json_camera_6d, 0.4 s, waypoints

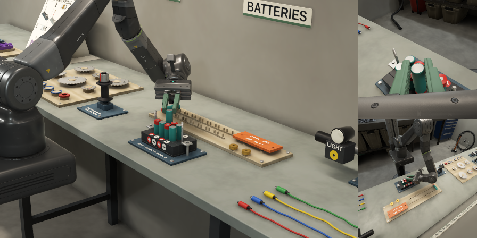R -28 -31 1790, -11 63 -77, -99 -3 12, 20. Camera 693, 1 -94 -34
{"arm": {"position": [-0.028, -0.031, 1.790], "rotation": [-0.055, -0.775, -0.629, -0.992, -0.028, 0.121], "gripper": 0.020}}

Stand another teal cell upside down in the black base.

{"arm": {"position": [-0.028, -0.021, 1.793], "rotation": [-0.057, -0.776, -0.628, -0.992, -0.025, 0.121], "gripper": 0.009}}
